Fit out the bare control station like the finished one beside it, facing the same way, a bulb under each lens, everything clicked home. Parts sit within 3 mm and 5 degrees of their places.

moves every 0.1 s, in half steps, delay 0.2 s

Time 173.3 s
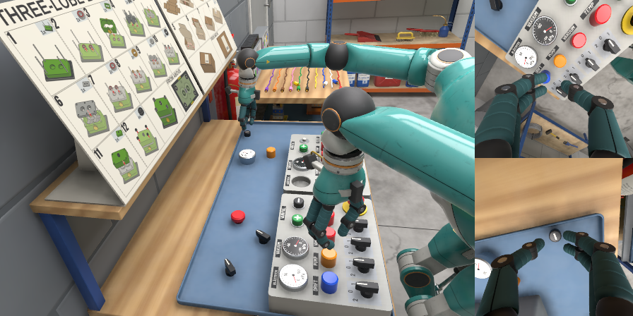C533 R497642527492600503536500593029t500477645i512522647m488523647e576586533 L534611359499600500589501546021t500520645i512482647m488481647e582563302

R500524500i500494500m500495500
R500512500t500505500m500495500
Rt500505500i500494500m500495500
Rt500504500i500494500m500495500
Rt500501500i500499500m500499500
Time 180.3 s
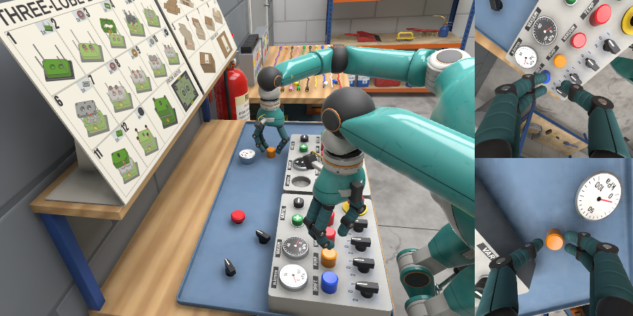C533 R516646489499600500415500552032t500475645i512524646m488524647e577589534 L534611359499600500589501546021t500520645i512482647m488481647e582563302

Rt500506500i500494500m500494500
Rt500501500m500499500
Rt500503499i500498499m500497499
Rt500507497i500497498m500495498
Rt500511496i500495497m500492497
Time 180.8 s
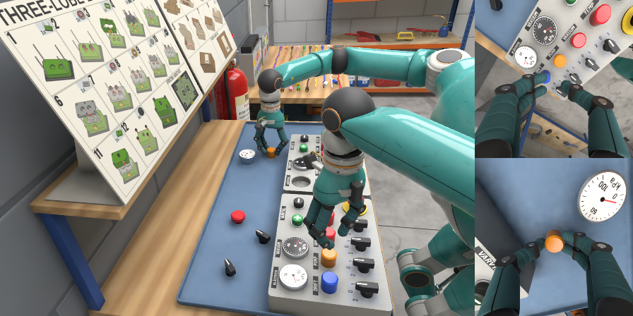C533 R517647489499600500415499552023t500479647i512519647m488519648e577590534 L534611359499600500589501546021t500520645i512482647m488481647e582563302

Rt500509497i500495498m500493498
hold
R499498498t500509497m500493498
R505480492i500494499
R513456483
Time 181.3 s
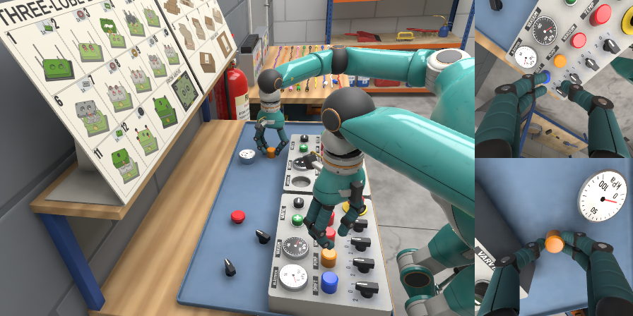C533 R517647489499600500415499552021t500480646i512519646m488518647e577590534 L534611359499600500589501546021t500520645i512482647m488481647e582563302

R532428455i500494498
R553410429
R566408412
R570422407
R572452406
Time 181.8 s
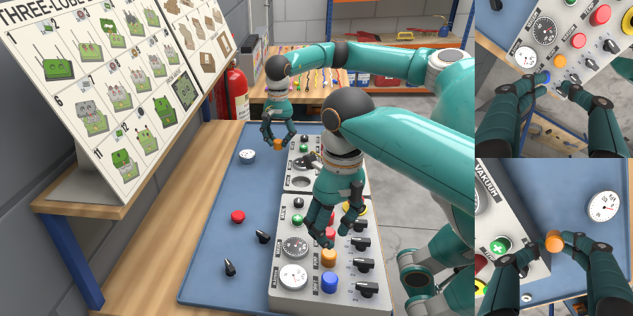C533 R523632479499600500415499552021t500480646i512519647m488518647e576583533 L534611360499600500589501546021t500520645i512482647m488481647e582563302

R572484406
R572506406
R568516411
R551516430
R533512454
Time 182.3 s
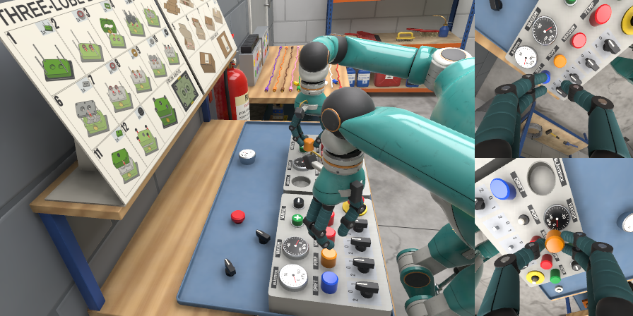C533 R543622453499600500415499552021t500480646i512519646m488518647e570578522 L534611360499600500589501546021t500520645i512482647m488481647e582563302

R517510478e495500487
R504510495499500498500e499498494
R500506500
hold
hold
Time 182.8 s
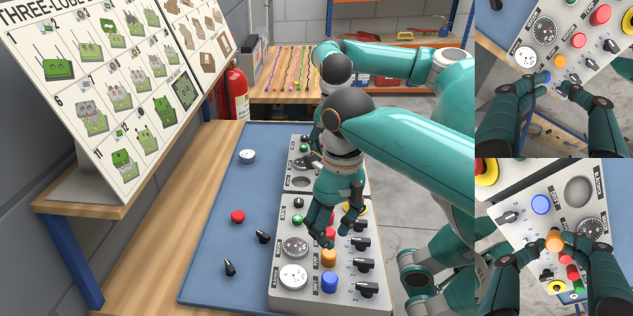C533 R551625442499600500415500552021t500480646i512519646m488518647e566578514 L534611360499600500589501546021t500520645i512482647m488481647e582563302

hold
R497502499502500499500
R497504499505500497500
R499512498
R500518500
R500520500
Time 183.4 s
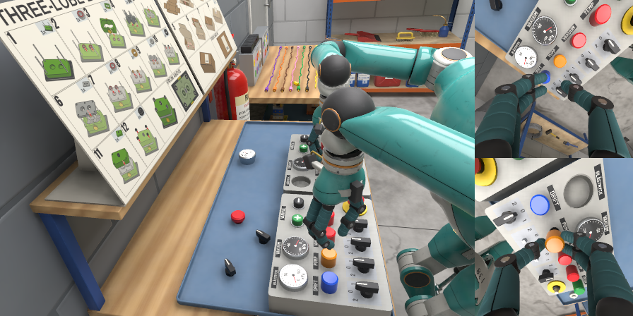C533 R551626442501600501415500552021t500480646i512519646m488518647e566578514 L534611360499600500589501546021t500520645i512482647m488481647e582563302

R500518500
R500518500
R500516500
hold
hold
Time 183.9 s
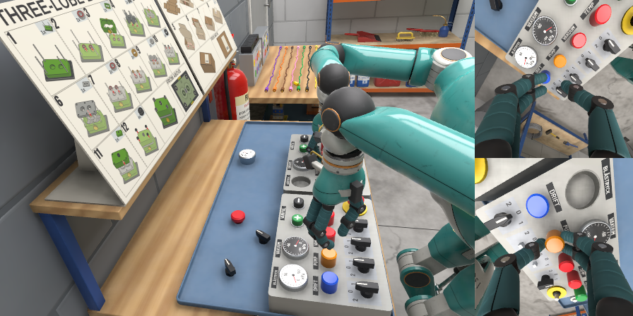C533 R551631442501600502415500552021t500480646i512519646m488518647e566581513 L534611359499600500589501546021t500520645i512482647m488481647e582563302

hold
R498504501t500518492i500487495m500485494
R498508501t500530484i500478491m500476489
R500514500t500537478i500472487m500470485
R500520500
R498526501t500535479
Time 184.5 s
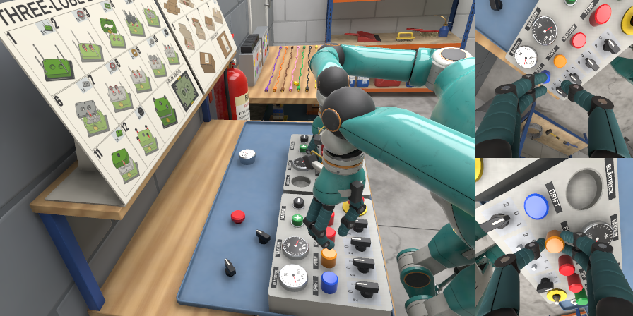C533 R551632442501600502415500552020t500481645i512518646m488518646e566582514 L534611359499600500589501546021t500520645i512482647m488481647e582563302

R498530501
R499530503
R498528501
hold
hold
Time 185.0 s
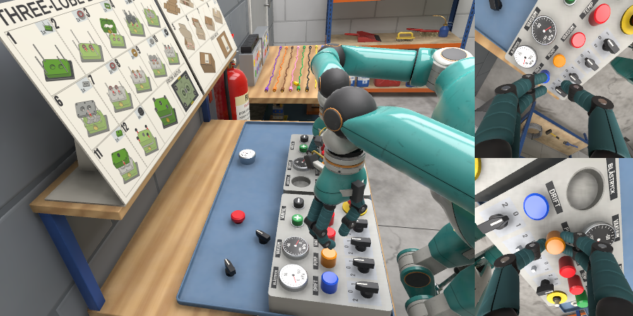C533 R551633442500600501415499552018t500482644i512517645m488517646e566583514 L535611360499600500589501546021t500520645i512482647m488481647e582563302

R498512501t500519492i500486495m500485495
R498498501t500500501i500499500m500499500
R498498501t500499500i500501500m500501500
R500494500
R498478501t500500499i500501500m500501500
R493458504501504502500t500499499i500502500m500502500
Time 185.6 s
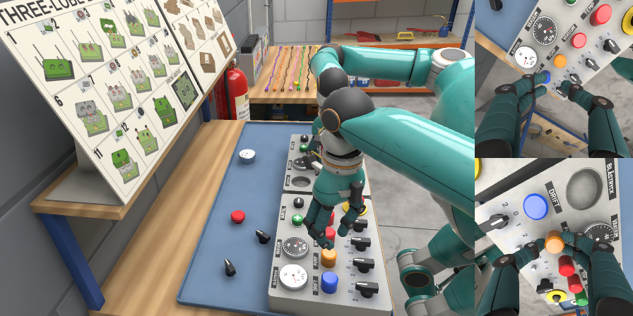C533 R551633442501600502415500552023t500479645i512519646m488519646e566582514 L534611359499600500589501546021t500520645i512482647m488481647e582563302

R471452522501522502500t500488500i500513500m500514500
R447460541501544502500t500481500i500519500m500519500
R424484557498568501500t500483501i500517501
R408508569499584503500m500510500
R403528575501592502500
